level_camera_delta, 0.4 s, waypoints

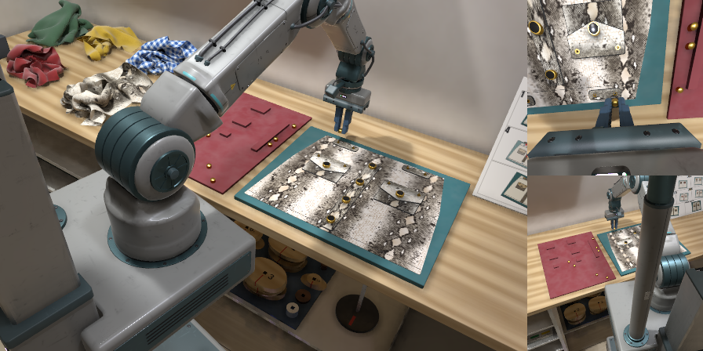R 236 647 1029, 0 100 0, -84 0 55, 12. Base. Camera 712, 2 62 78, 100 -4 0

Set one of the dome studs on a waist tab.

R498523499499499500488 B500500500
